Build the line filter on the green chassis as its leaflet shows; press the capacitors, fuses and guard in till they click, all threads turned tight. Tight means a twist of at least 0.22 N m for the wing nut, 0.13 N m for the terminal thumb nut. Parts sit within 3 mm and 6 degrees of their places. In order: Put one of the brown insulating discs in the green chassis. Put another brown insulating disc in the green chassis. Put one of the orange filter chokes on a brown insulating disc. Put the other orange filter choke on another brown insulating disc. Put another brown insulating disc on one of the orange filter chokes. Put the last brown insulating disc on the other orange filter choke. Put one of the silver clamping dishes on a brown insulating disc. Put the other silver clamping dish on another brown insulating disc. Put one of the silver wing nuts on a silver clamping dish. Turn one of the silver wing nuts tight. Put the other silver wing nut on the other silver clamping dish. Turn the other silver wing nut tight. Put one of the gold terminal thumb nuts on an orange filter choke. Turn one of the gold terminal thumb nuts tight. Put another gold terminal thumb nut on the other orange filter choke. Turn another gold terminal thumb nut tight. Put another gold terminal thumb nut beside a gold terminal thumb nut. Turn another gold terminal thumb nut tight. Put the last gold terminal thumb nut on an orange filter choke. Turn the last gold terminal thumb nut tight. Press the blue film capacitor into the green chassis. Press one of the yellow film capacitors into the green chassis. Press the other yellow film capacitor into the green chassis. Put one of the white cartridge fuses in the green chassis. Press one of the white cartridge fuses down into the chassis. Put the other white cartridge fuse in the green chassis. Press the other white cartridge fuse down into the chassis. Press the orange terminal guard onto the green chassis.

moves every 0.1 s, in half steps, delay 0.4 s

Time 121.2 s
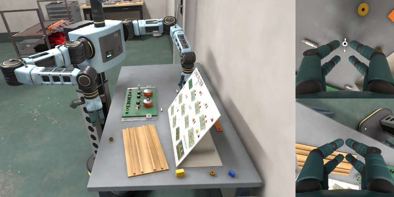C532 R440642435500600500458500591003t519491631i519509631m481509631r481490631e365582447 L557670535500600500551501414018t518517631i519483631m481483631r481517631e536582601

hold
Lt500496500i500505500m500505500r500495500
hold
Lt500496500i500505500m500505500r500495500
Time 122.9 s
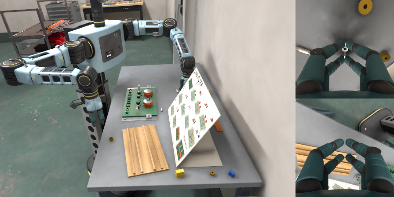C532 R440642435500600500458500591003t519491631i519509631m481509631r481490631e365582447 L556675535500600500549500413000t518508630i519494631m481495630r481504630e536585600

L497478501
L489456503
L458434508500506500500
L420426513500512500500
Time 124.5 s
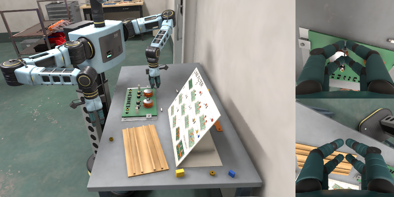C532 R440642435500600500458500591003t519491631i519509631m481509631r481490631e365583447 L502659542501600499520499402000t518508630i519494631m481495630r481504630e535572604

hold
hold
hold
hold
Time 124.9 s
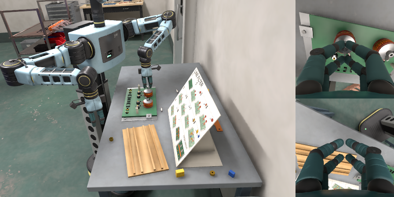C532 R440642435500600500458500591003t519491631i519509631m481509631r481490631e365583447 L495659543500600500516500401000t518508630i519494631m481495630r481505630e535573601

hold
L497502501
L498504499
L498506499
L497508501
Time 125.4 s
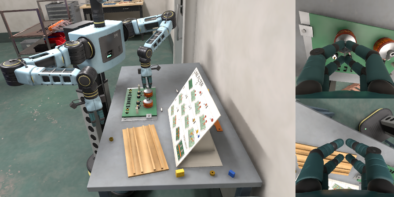C532 R440642435500600500458500591003t519491631i519509631m481509631r481490631e365583447 L495659544500600500516500401000t518508630i519494631m481495630r481504630e535573601

L498508503
L498508503
L499506502
hold
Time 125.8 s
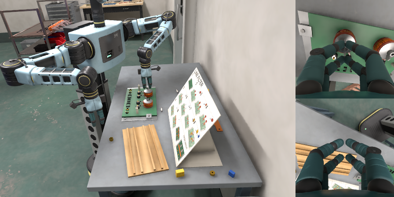C532 R440642435500600500458500591003t519491631i519509631m481509631r481490631e365583447 L494660543500600500516500401000t518508630i519494631m481495630r481504630e535574600

hold
hold
hold
Lt500496498i500508496m500507497r500493497
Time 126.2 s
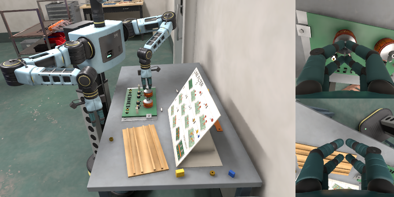C532 R440642435500600500458500591003t519491631i519509631m481509631r481490631e365583447 L494661543500600500516500401000t518508630i519494631m481495630r481505630e535574599

Lt500501500i500501500m500501500r500499500
Lt500502500i500498500m500498500r500502500
Lt500503500i500497500m500497500r500503500
hold
Lt500501500
Li500498500m500498500r500503500
Li500498500m500497500r500504500
L502496504497500512500t500511501i500487500m500486501r500515501
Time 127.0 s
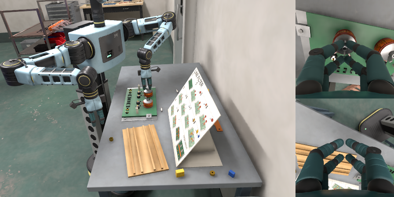C532 R440642435500600500458500591003t519491631i519509631m481509631r481490631e365583447 L494661543500600500516500401004t519511630i519491631m481493630r481506630e535574599

L507492504495500536500t500513501i500486500m500485501r500515501
L512488503492500558500r500512501
L518490506488500572500t500505500
L519492499487500562500m500497500r500503500
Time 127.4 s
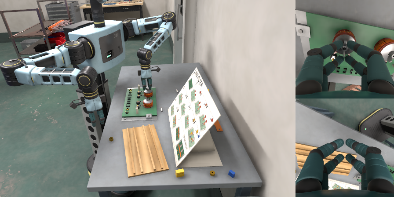C532 R440642435500600500458500591003t519491631i519509631m481509631r481490631e365583447 L494661543499600500516500401011t519514631i519487631m481487631r481513630e535575600

L519496488491500539500
L516498472
L514498460
L499498451
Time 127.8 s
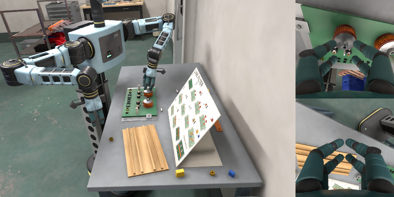C532 R440642435500600500458500591003t519491631i519509631m481509631r481490631e365583447 L496659543463593495516501401033t519525631i519476631m481476631r481524631e534581615

R499498502 L477500445e507498437
L475500467
L498500511
L513500554i500505499
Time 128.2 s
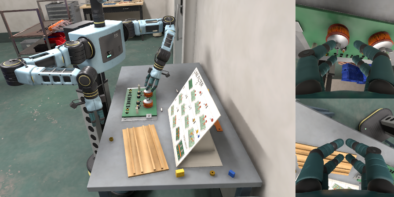C532 R440642435500600500458500591003t519491631i519509631m481509631r481490631e365583447 L498659537457590494516500401036t519525631i519473632m481475631r481525631e535583611

L503500578
L477500567i500501500
L449500535
L436500518
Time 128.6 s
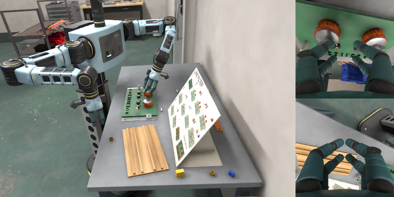C532 R440642435500600500458499591003t519491631i519509631m481509631r481490631e365582447 L497659536457590493516500401035t519525631i519474631m481475631r481525631e535582610

L436498530
L461498551
L499498569e480492569
L512500547
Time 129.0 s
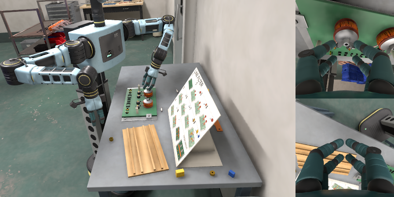C532 R440642436500600500458500591003t519491631i519509631m481509631r481490631e365583447 L491659544457590493516500401034t519525631i519475631m481475631r481525631e534582616

L497500498
L485502450t500495499
L496502424
L522500434t500499500
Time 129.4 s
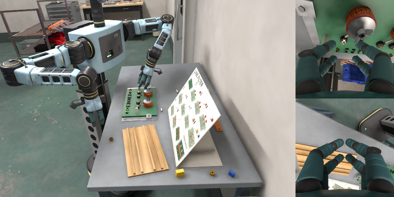C532 R440642435500600500458500591003t519491631i519509631m481509631r481490631e365583447 L488659552457590493516499401037t518528632i519475631m481475631r481525631e532581625

L549498468t500501500
L561498487
L563498476
L539500453
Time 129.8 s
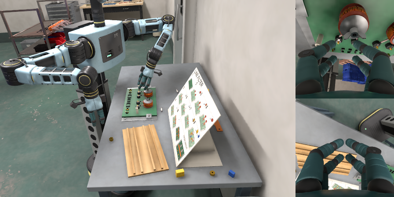C532 R441642435500600500458500591003t519491631i519509631m481509631r481490631e365583447 L488659543457590494515501401033t518524631i519475631m481475631r481525631e535582614

L501500436
L483500458i500504499
L499500506i500507499
L509500552e494494554
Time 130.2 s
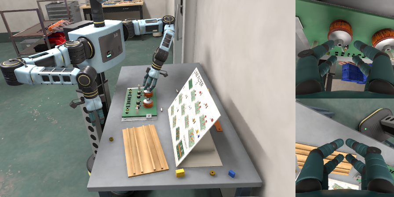C532 R440642436500600500458500591003t519491631i519509631m481509631r481490631e365583447 L497659538457590493516500401037t518525631i519472632m481475631r481525631e535583612

L502498580e489488577
L476498569i500501500
L449500535i500499500
L436500518
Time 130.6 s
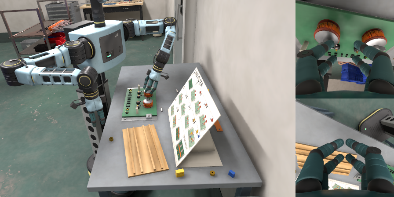C532 R440642435500600501458499591003t519491631i519509631m481509631r481490631e365583447 L497659535457590493516500401034t518525631i519475631m481475631r481525631e535583610

L436500530502500501500
L460500553
L497500568
L513500545t500498500
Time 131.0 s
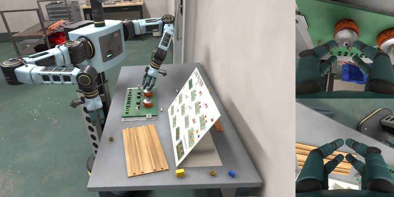C532 R440642436500600500458500591003t519491631i519509631m481509631r481490631e365583447 L491659544458590493516500401034t519525631i519476631m481475631r481525631e534582616

L498500496t500496500
L485500450t500495499
L496500424
L521500436t500499500e512500440
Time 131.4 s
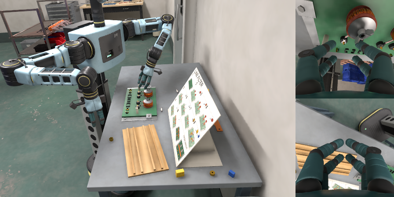C532 R440642435500600500458500591003t519491631i519509631m481509631r481490631e365583447 L488659552457590493516500401037t518529632i519475631m481475631r481525631e532582625

L548500470t500501500e504496486
L561498487e500496504
L564498475e503498488
L540500452
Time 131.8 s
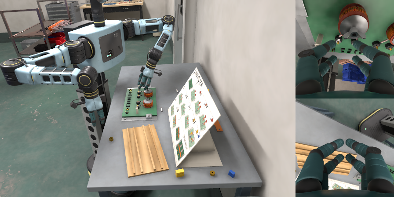C532 R441642435500600500458500591003t519491631i519509631m481509631r481490631e365583447 L488659543457590494516501401033t518524631i519475631m481475631r481525631e535582614

L501500436
L483502458i500504499
L499500506i500506499
L514498539i500509499
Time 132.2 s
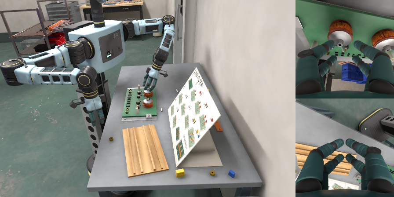C532 R440642436500600500458500591003t519491631i519509631m481509631r481490631e365582447 L497659538457590493516500401037t518525631i519472632m481475631r481525631e535582611

L515498541i500506499
Li500501500
Li500499500
hold
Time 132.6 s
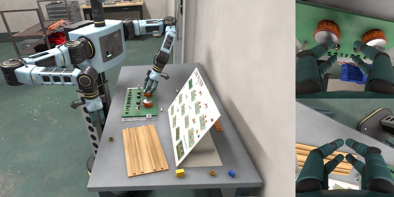C532 R440642435500600501458499591003t519491631i519509631m481509631r481490631e365582447 L497660535457590493516500401034t518525631i519475631m481475631r481525631e535583609

L500500500
L493500517
L484498544
L466498550i500499500
